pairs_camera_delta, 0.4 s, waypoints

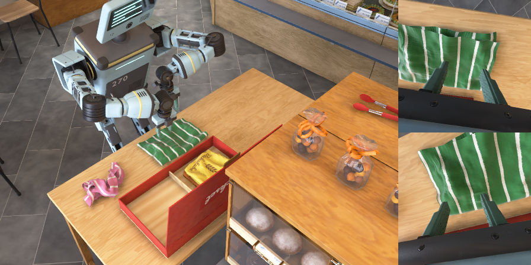R -168 -5 1888, -5 67 74, 79 -42 44, 56. L -143 -113 2000, 12 80 59, 79 -43 43, 56. Base. Camera 1433, -2 -72 -69

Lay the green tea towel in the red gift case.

R: position x=+68 y=+44 z=+43 rotation rx=+3.4 ry=-4.7 rz=-1.0 | L: position x=-30 y=+70 z=+20 rotation rx=-6.2 ry=+0.8 rz=-5.9 | base forward=+0 left=+0 turn_left=+0.0
